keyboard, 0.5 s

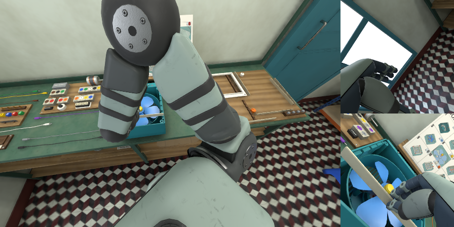R -168 475 287, -2 99 12, -14 -12 98, 0, tips 13 37 103, 20 45 105, 5 45 105, -8 36 47. L -492 470 -402, 0 100 0, 100 0 6, 81, tips 13 10 103, 18 -89 104, 3 -89 105, -11 -90 102. Base. Head -43 57. Camera 639, 0 84 54, 100 0 0

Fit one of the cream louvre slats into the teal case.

R> a3 f13 i3 q1 j2
